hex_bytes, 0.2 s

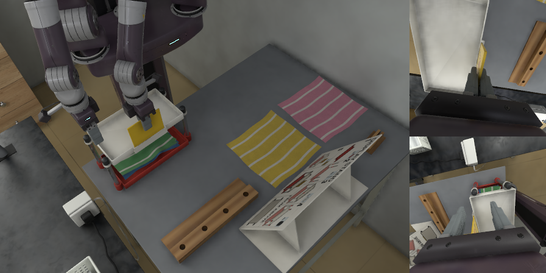R -394 818 646, 1 100 0, -63 1 77, 57. L -253 873 715, 0 100 0, 64 0 -76, 8. Base. Camera 1122, -6 80 60, 100 8 0

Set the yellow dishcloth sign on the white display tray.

80080080080080080065680080480D800800800E93800800800
